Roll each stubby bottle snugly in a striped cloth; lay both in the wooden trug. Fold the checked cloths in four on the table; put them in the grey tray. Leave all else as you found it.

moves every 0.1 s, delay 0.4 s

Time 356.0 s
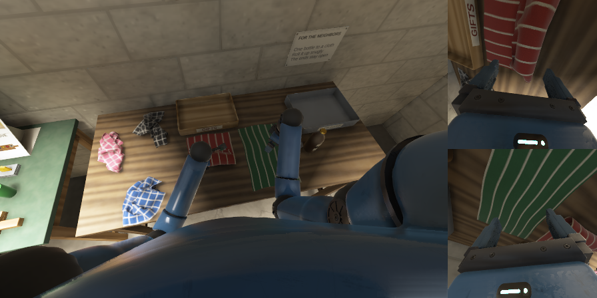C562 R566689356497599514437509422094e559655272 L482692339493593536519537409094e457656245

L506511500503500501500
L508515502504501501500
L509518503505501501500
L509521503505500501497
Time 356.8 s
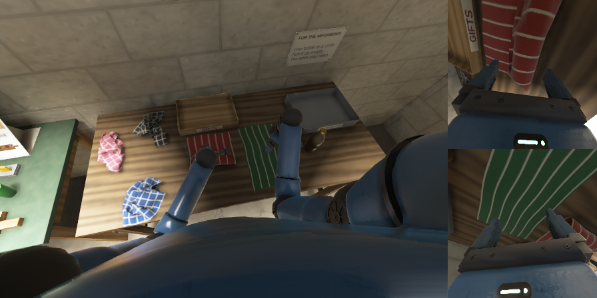C562 R566689356497599514438509422094e559655272 L486700340491590543517544412094e456656243

L498515508
L499512507
L500508504
L499505502
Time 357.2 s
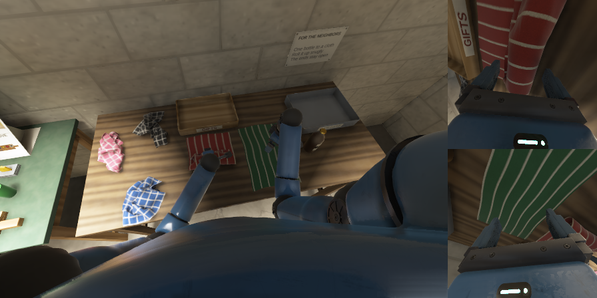C562 R566689356497599514438509422094e559655272 L487709343490588546517547414089e457656244

hold
hold
hold
L500500500500500500460
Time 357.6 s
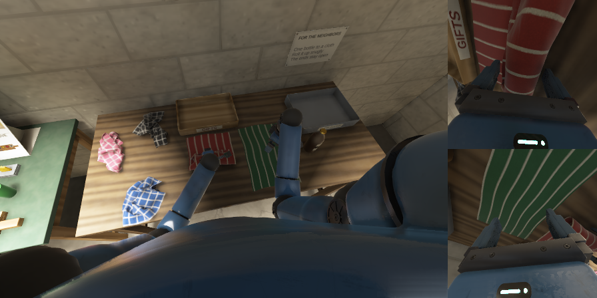C562 R566689356497599514438509422094e559655272 L487714345491588546517547414089e458655246

L500500500500500500460
L500499500500500500460
hold
L500500499500500500460
L500500500500500500490
L500500500500500500490
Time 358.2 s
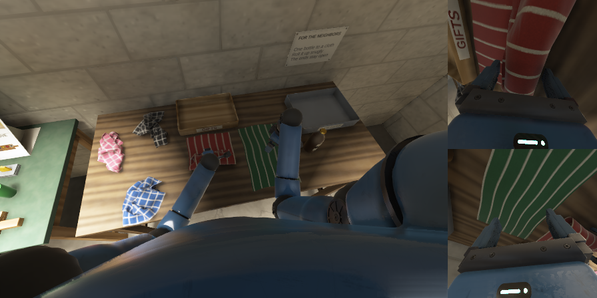C562 R566689356497599514438509422094e559655272 L487714346491588546517547414081e458655246

L500500500500500500490
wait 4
L500499499
L501498498
L501496496
L501493493
L503492489
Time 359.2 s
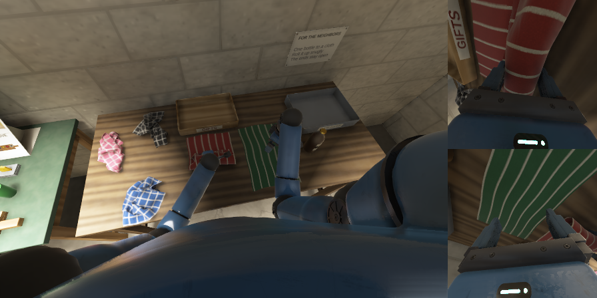C562 R566689356497599514438509422094e559655272 L487714346491588546517547414067e458655246

L504493485
L504494480
L504495477
L504497477
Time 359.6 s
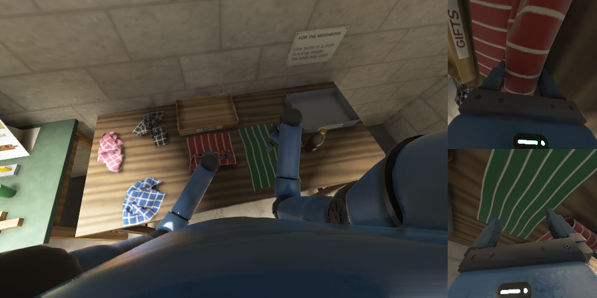C562 R566689356497599514438509422094e559655272 L487713343491588546517547413067e457655244

L505498477
L505498477
L505497478499500500500
L503498481497500499500
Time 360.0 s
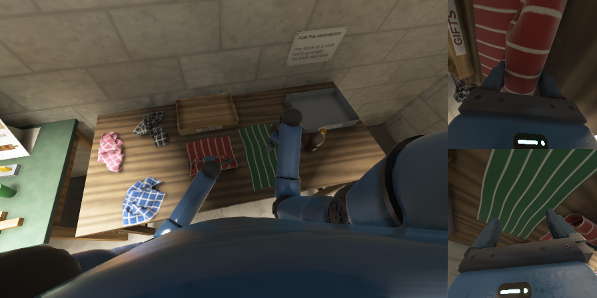C562 R566689356497599514438509422094e559655272 L489711335491588546517547413067e455656239

L502499486495500499500
L502499493493500498500
L501499499490500498500
L500500502488500498500
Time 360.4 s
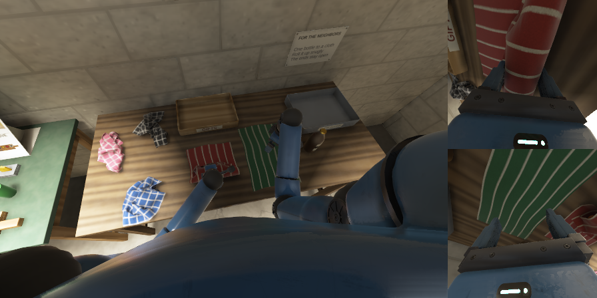C562 R566689356497599514438509422094e559655272 L491711325491588546517547413067e452657232

L500500504487500497500
L499500504487500497500
L499499504487500498500
L499499504487500498500
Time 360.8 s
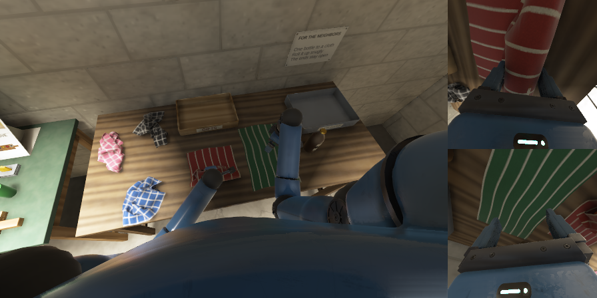C562 R566689356497599514438509422094e559655272 L492711322493593535518536408067e452657234

L499499504487500497500
L499500504487500497500
L499500504487500498500
L499499504487500498500
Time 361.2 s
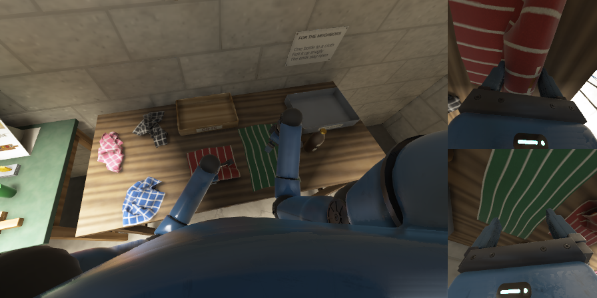C562 R566689356497599514438509422094e559655272 L491712324497599515519516403067e457656243

L500499504487500497500
L499499504487500497500
L499499504487500498500
L499499504487500498500
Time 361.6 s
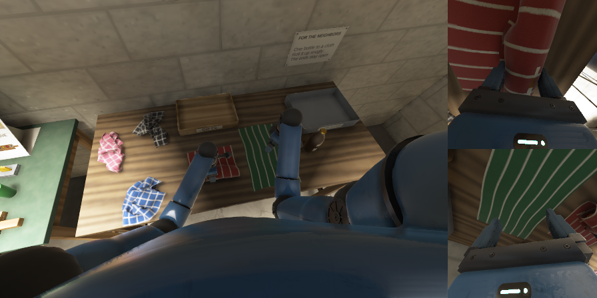C562 R566689356497599514438509422094e559655272 L491713326501600495519495402067e460653254

L500499504487500497500
L499499504488500497500
L499499503490500498500
L499498502494499499500
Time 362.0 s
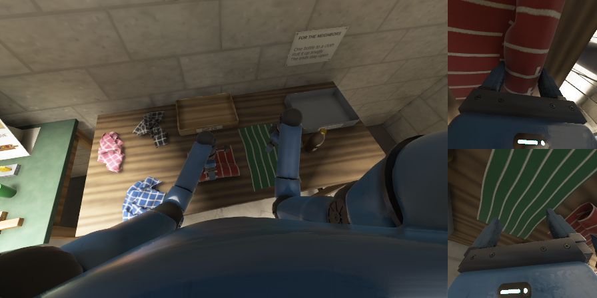C562 R566689356497599514438509422094e559655272 L491713327505597475519474405067e463649267

L500498501496500499500
hold
hold
hold
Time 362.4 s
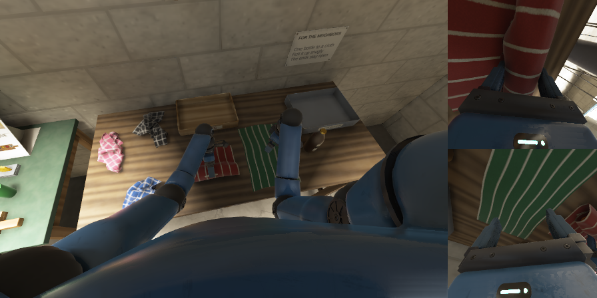C562 R566689356497599514438509422094e559655272 L490714329508590457517456412067e464642279

L500498500
hold
hold
hold
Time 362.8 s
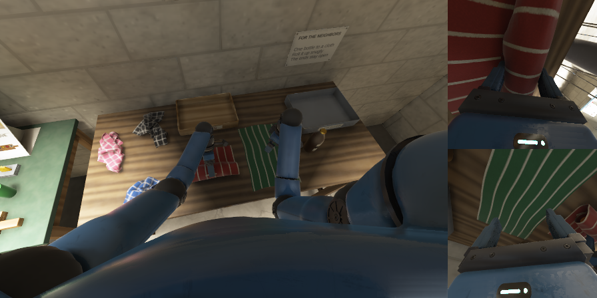C562 R566689356497599514438509422094e559655272 L490714329509588454517453413067e465641282

hold
L500499500500500500508
L500499499
L500499499500500500512
L500499498
L500498498500500500506
L500496499
L500493502500500500503
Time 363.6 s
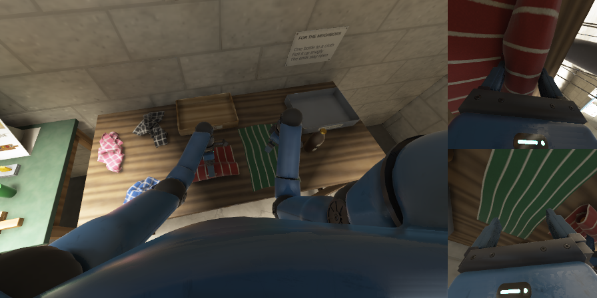C562 R566689356497599514438509422094e559655272 L490714329509588454517453413074e465641282

L499488505
L499484507501500500497
L499482507502500501500
L499482504505500502486
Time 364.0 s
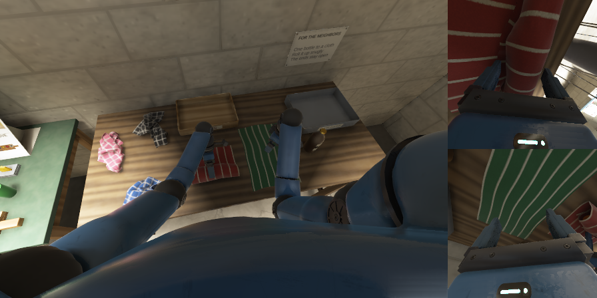C562 R566689356497599514438509422094e559655272 L490712329509588454517453413088e464641281

L500481499510500502500
L500481495513500502474
L501482492515500503500
L502485489515500503481
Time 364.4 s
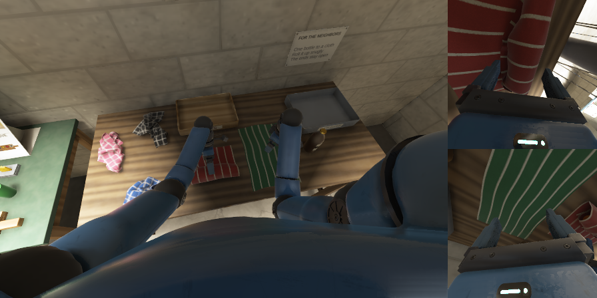C562 R566689356497599514438509422094e559655272 L490705332508590457518456412088e464641281

L503489487515500503500
L503495484515500503476
L504501481514500503500
L504505480512500503480
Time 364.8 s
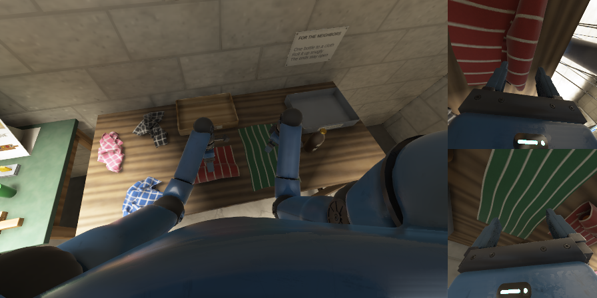C562 R566689356497599514438509422094e559655272 L490697330505597477519476405052e463648270

L503506481510500502500
L502506484508500501493
L502504490505500501500
L501502495503500501500
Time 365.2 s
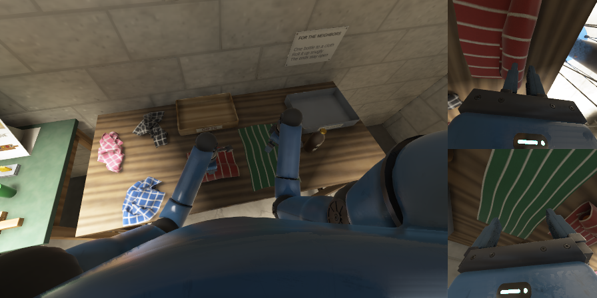C562 R566689356497599514438509422094e559655272 L492696322500600499520499402014e460654254

hold
hold
hold
hold
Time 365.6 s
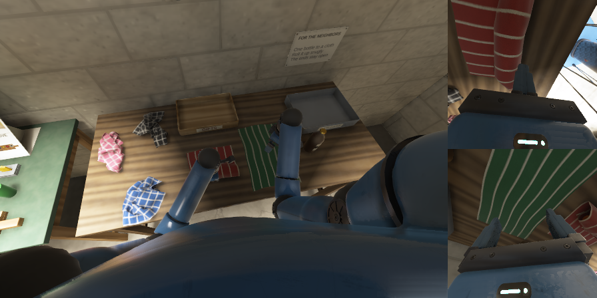C562 R566689356497599514438509422094e559655273 L493698317498600510519510402000e457656243

L500502499
L500506499498500499500
L500511498496500499500
L501515498495500499500
L501517499495500499500
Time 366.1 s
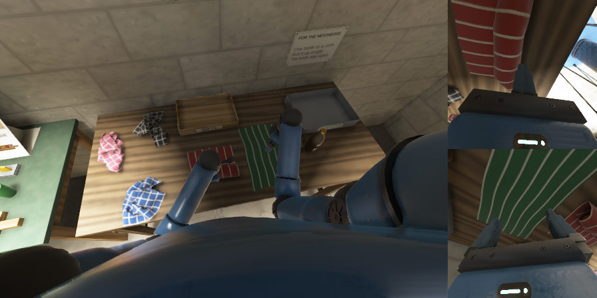C562 R566689356497599514438509422094e559655272 L493698316498599510519510402000e456656242

L500516500496500499500
L499512502497500499500
L499508504
L499503506
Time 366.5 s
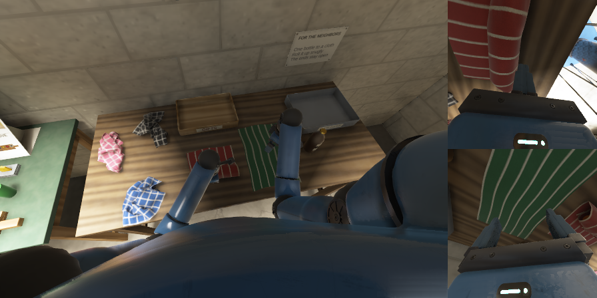C562 R566689356497599514438509422094e559655272 L493703316499600505520505402000e457656243

L499499507500500500500
L499497507
L498496507
L498495508
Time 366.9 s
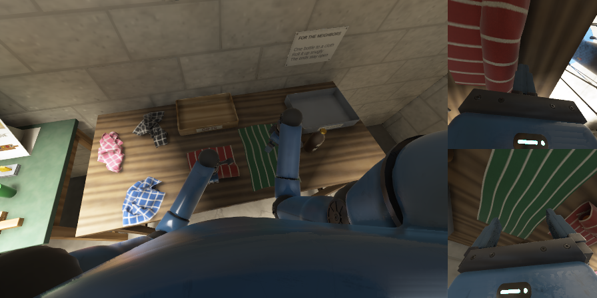C562 R566689356497599514438509422094e559655272 L493708317500600500520500402000e457656245

L499495508
L499496508
L498496509
L498496510
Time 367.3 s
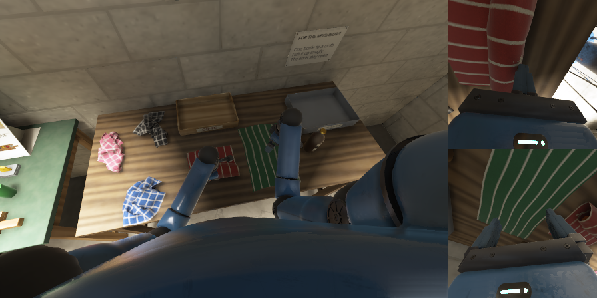C562 R566689356497599514438509422094e559655272 L492708320500600500520500402000e458655247

L498496510
L497497511
L497497512
L498497513
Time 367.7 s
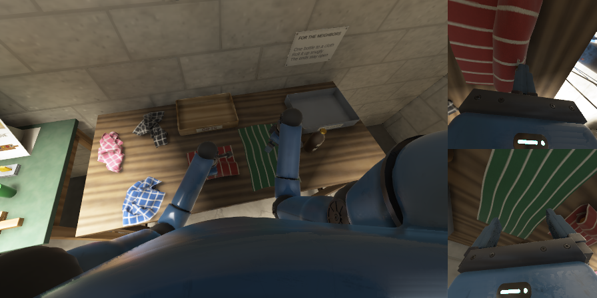C562 R566689356497599514438509422094e559655272 L491706324500600500520500402000e459654251

L498497513
L497498514
L497499514
L497499514
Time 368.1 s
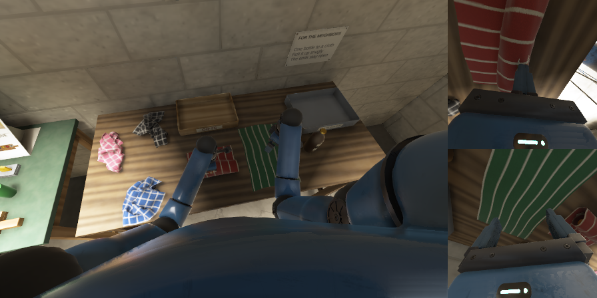C562 R566689356497599514438509422094e559655272 L490704329500600500520500402000e460653255

L497499514
L497499515
L497500514
L498500514
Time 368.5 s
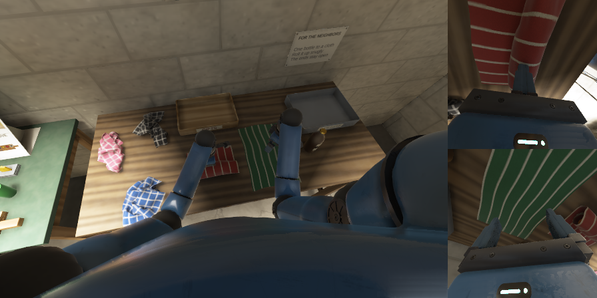C562 R566689356497599514438509422094e559655272 L489703335500600500520500402000e461652260

L498500513
L497499513
L497500511
L498500510
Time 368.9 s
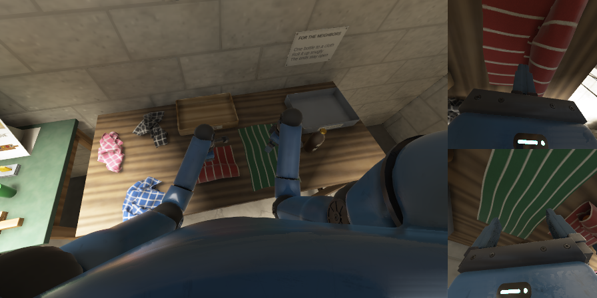C562 R566689356497599514438509422094e559655272 L488703341500600500520500402000e462650266

L499501507
L499500505
L500500503
hold
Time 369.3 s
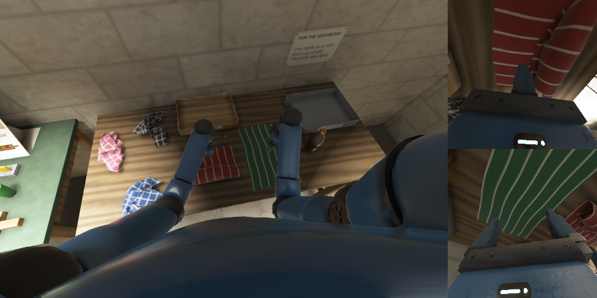C562 R566689356497599514438509422094e559655272 L487703347500600500520500402000e463647270

hold
hold
L500498498500500500510
L500496496500500500524
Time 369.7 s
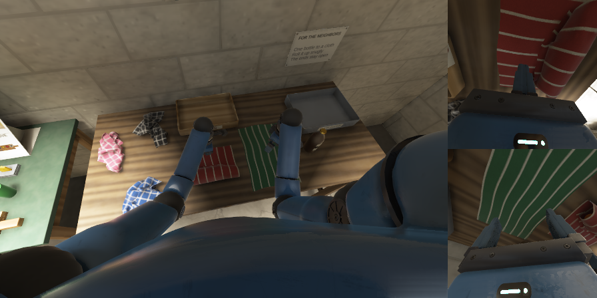C562 R566689356497599514438509422094e559655272 L486704350500600500520500402000e463646273

L501494494
L502492491500500500540
L503490487500500500534
L503492482500500500540
L504495477500500500527
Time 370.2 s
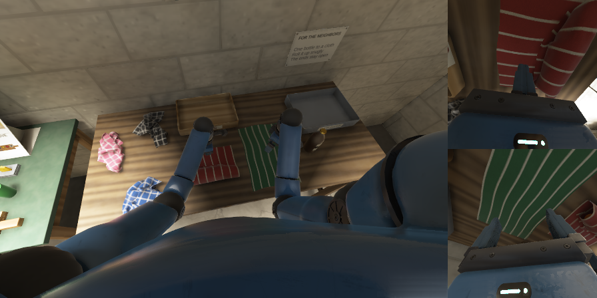C562 R566689356497599514438509422094e559655272 L486703349500600500520500402000e463647272

L505498473499500500530
L505501472
L505505474500500500511
L504512480
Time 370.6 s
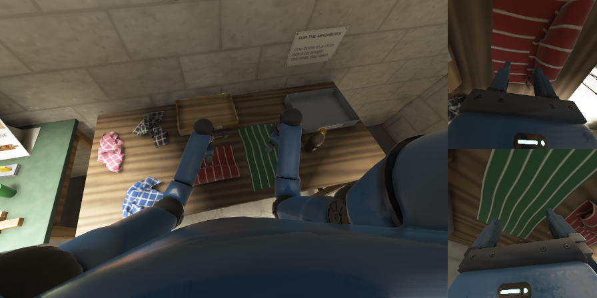C562 R566689356497599514438509422094e559655272 L487699343500600501520501402056e463649267

L503519486
L502524492
L501527497
L500527500
